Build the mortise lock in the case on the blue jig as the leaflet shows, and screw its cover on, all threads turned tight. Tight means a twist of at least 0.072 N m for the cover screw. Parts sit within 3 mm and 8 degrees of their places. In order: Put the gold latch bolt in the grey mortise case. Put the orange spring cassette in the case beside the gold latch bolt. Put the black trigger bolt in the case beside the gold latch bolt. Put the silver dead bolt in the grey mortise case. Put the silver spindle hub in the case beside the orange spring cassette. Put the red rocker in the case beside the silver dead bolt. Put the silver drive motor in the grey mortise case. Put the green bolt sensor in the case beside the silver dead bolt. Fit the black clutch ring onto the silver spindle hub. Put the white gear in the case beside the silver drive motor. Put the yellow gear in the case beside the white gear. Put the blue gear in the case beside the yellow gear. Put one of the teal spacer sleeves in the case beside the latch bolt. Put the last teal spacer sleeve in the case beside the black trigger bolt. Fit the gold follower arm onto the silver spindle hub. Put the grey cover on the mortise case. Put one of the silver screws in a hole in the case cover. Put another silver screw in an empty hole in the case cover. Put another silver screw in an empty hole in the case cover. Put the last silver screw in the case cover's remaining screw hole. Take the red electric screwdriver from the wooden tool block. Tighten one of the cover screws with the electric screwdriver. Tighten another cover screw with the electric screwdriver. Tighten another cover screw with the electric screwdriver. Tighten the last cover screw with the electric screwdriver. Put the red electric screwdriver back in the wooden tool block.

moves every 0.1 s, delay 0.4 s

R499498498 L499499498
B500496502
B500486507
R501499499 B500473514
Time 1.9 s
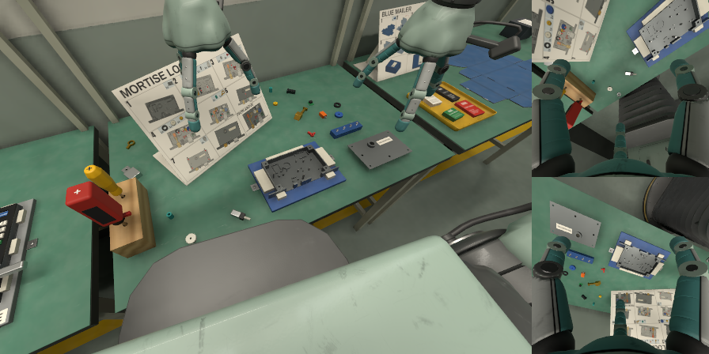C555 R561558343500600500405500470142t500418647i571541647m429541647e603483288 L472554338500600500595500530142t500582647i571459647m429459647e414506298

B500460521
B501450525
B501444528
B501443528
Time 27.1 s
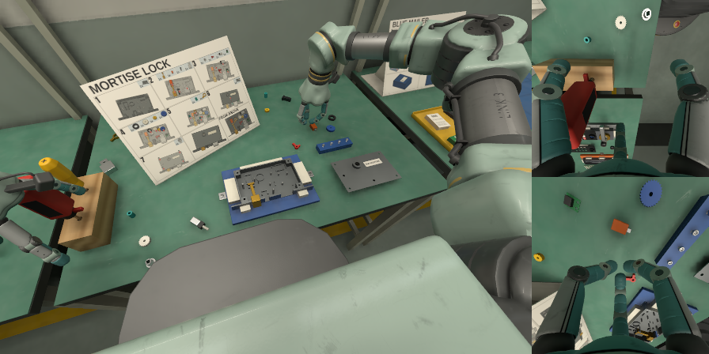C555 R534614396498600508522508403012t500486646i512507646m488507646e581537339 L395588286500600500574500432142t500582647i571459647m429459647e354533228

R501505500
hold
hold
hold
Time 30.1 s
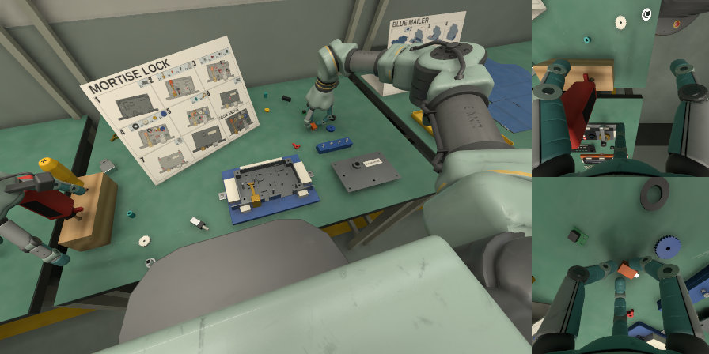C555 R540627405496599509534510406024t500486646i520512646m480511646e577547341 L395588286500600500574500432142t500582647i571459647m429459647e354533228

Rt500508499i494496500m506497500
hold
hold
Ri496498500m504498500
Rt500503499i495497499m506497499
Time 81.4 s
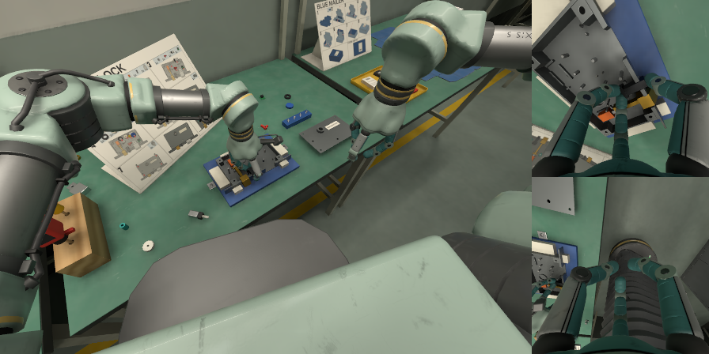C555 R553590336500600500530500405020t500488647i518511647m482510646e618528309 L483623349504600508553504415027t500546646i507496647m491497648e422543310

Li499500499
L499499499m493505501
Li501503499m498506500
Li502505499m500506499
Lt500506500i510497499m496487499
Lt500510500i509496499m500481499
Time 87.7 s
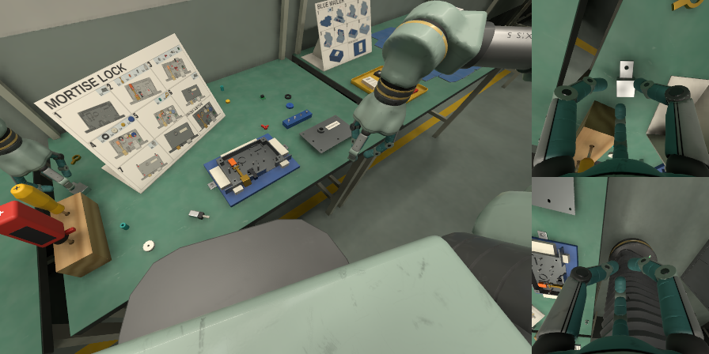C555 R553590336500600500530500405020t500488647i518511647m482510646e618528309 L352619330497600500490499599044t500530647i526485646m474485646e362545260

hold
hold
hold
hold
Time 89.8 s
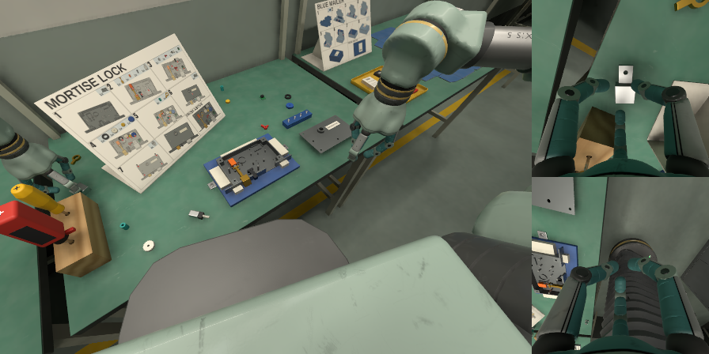C555 R553590336500600500530500405020t500488647i518511647m482510646e618528309 L352622331497600501490499600049t500526647i523487646m461477646e362547261

L502511500
hold
L500502499
hold
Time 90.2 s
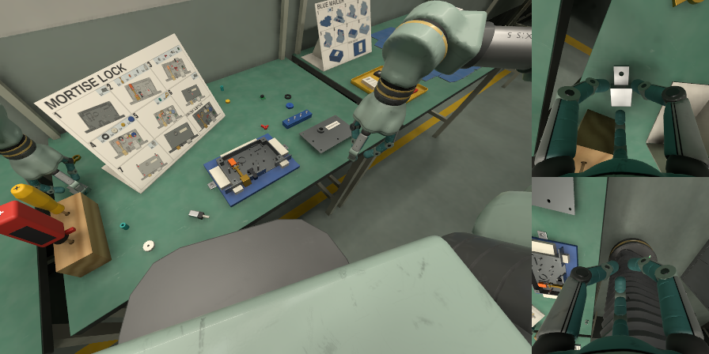C555 R553590336500600500530500405020t500488647i518511647m482510646e618528309 L353625332497600501491499600049t500526647i523487646m461477646e363549263

hold
hold
Lt500491500i492504500m506504500
hold
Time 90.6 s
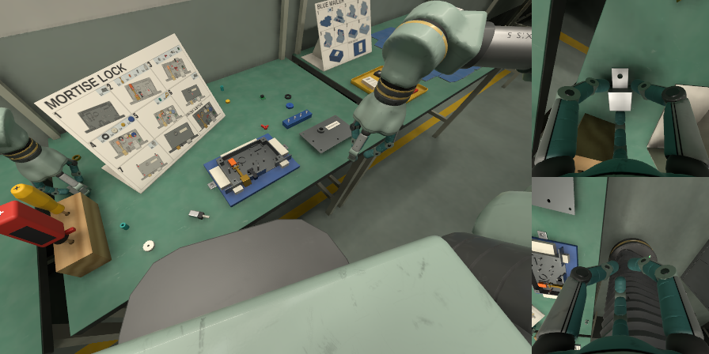C555 R553590336500600500530500405020t500488647i518511647m482510646e618528309 L354627332497600501492499600049t500526647i523487646m461477646e363550264

Li493504500
Lt500495499i495503500m505503500
Lt500493499i494503500m508504500
Lt500492498i493503499m510506499
Lt500492497i492502498m513508498
Li492501497m515510497
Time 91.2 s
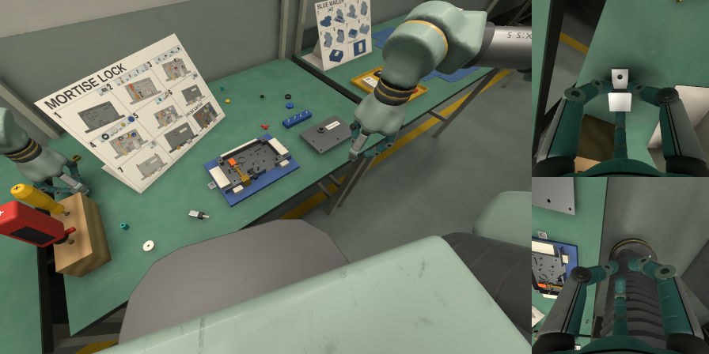C555 R553590336500600500530500405020t500488647i518511647m482510646e618528309 L354627332497600501492499600038t500519647i517491647m464479647e363550264

Lt500495496i491500495m517511495
hold
hold
hold
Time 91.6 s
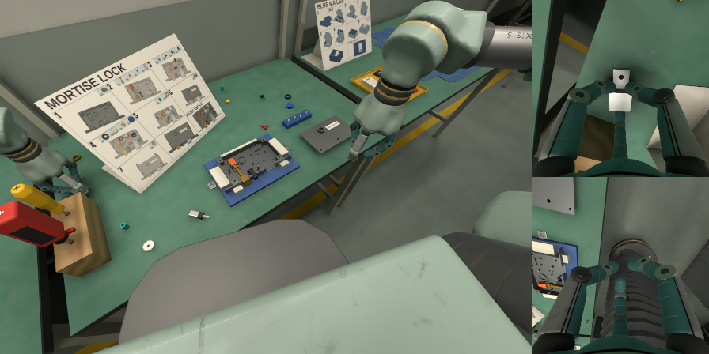C555 R553590336500600500530500405020t500488647i518511647m482510646e618528309 L354627332497600501491499600034t500516647i515492648m465479648e363550264

hold
L500498499
L500496499
L500490499
L501482499
L503470497
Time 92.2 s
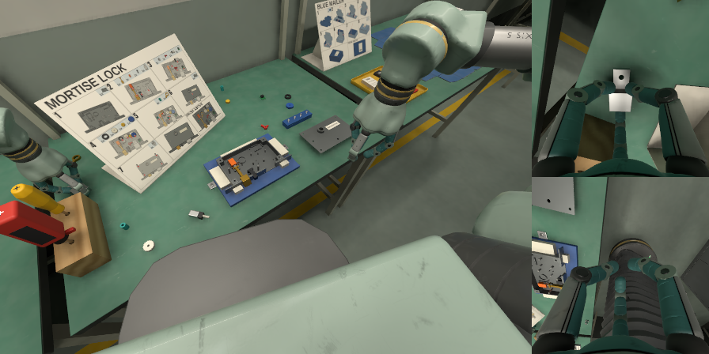C555 R553590336500600500530500405020t500488647i518511647m482510646e618528309 L354627332497600501492499600034t500517646i516492647m465480647e363550264

L506458495
L511445490
L517436486
L525429480
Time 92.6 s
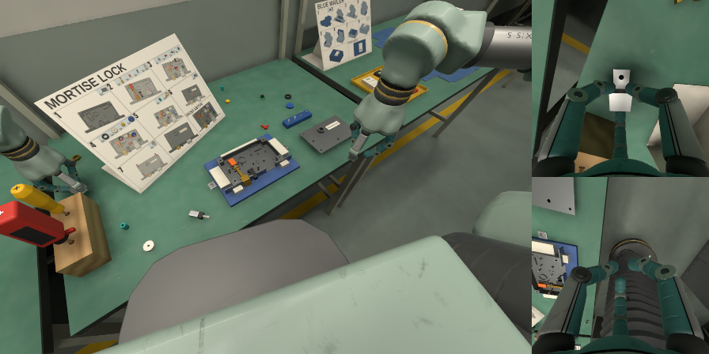C555 R553590336500600500530500405020t500488647i518511647m482510646e619528309 L354625332497600501492499600034t500517646i515492647m465480647e363550263

L532427476500500500500
L544431475
L555438478
L568454486
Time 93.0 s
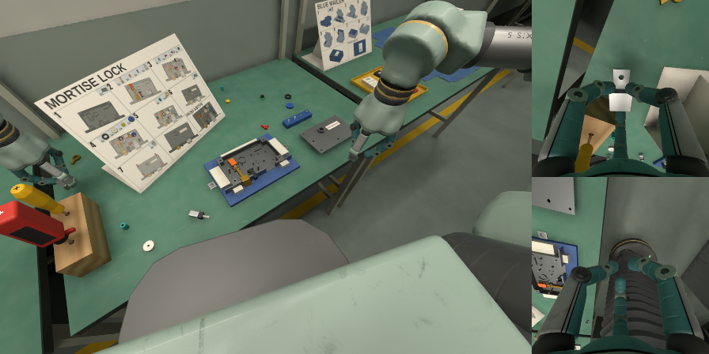C555 R553590336500600500530500405020t500488647i518511647m482510646e619528309 L357610330497600501492498600034t500517646i515492647m465480647e362542260

L577469495
L583487504499503500500
L585500511499505500500
L585510515500508499500
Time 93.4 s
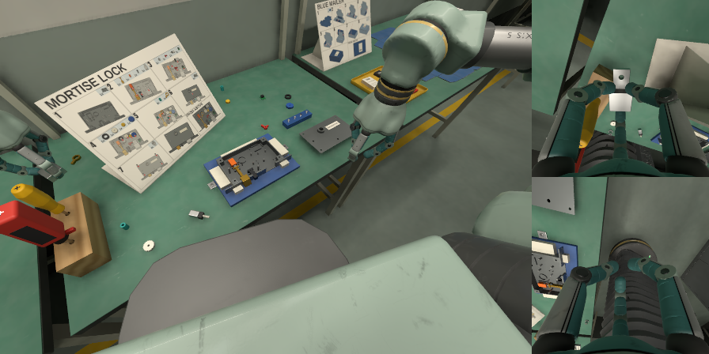C555 R553590336500600500530500405020t500488647i518511647m482510646e618528309 L369590324497600502492498600034t500517646i515492647m465480647e360532253

L585516518500510499500
L584519519500511499500
L584520520500512499500
L583520521500512499500
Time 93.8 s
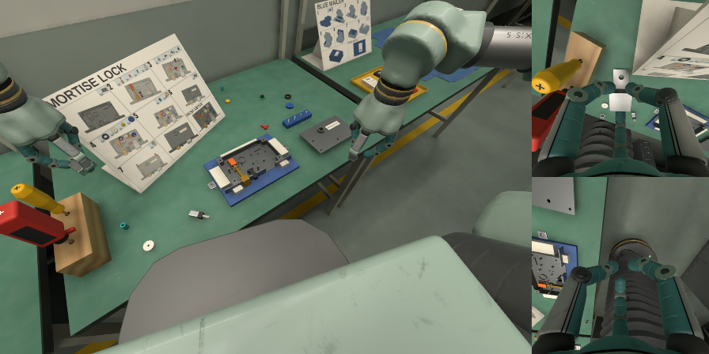C555 R553590336500600500530500405020t500488647i518511647m482510646e618528309 L396587326496600501495499600034t500517646i515492647m465480647e365528263

L583521521500512499500
L583521521500512499500
L583521520500512499500
L583521520500512500500
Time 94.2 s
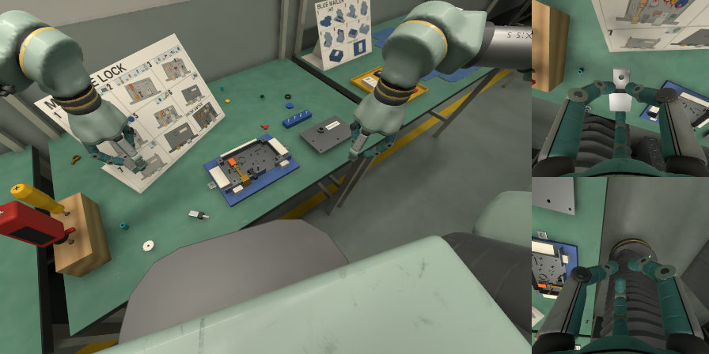C555 R553590336500600500530500405020t500488647i518511647m482510646e618528309 L417592331496600501505499600034t500517646i515492647m465480647e372530275

L583520520500512500500
L583520520501512500500
L583520521501512499500
L582520521501512499500
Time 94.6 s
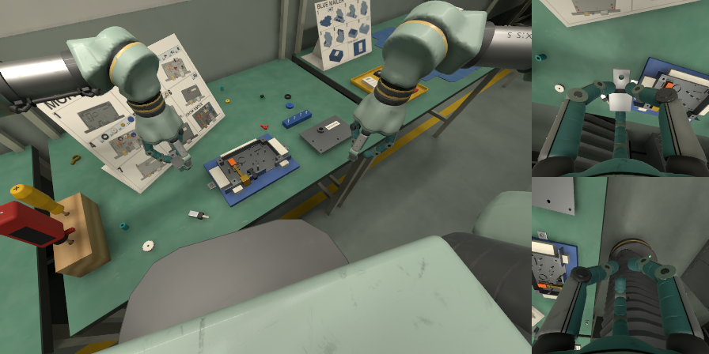C555 R553590336500600500530500405020t500488647i518511647m482510646e618528309 L445600339497600501519499598034t500517646i515492647m465480647e391535295

L581520521500512499500
L579519520500512499500
L573517519500511500500
L559518515
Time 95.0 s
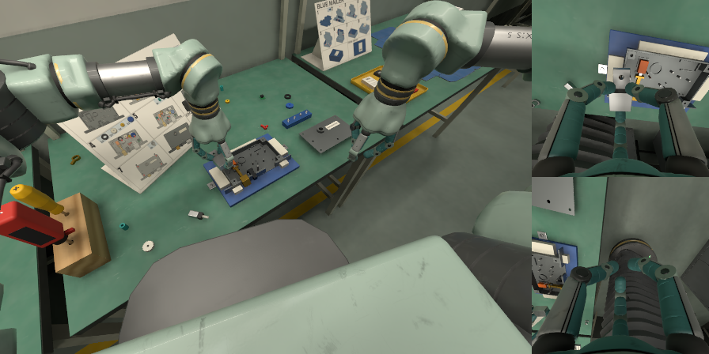C555 R553590336500600500530500405020t500488647i518511647m482510646e618528309 L469606346497600501531499595034t500517646i515492647m465480647e412539307

L541519511
L523517506
L510512502
L503506500501500499500
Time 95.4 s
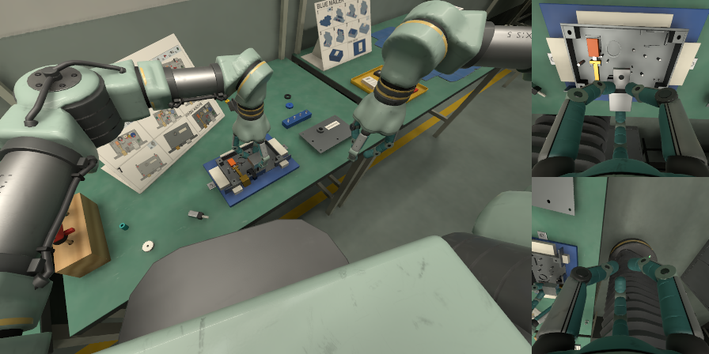C555 R553590336500600500530500405020t500488647i518511647m482510646e618528309 L489612351497600501541500591034t500517646i515492647m465480647e430542311

hold
hold
hold
hold
